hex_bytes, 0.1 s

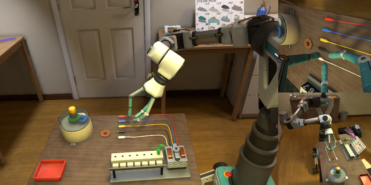R -49 637 760, -54 84 -6, 82 51 -26, 22, tips 0 -18 200, 15 9 199, -15 9 199. Camera 719, -2 56 83, 100 4 0

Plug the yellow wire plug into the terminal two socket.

8397F98518937F474FDF2800800800800800800800800800
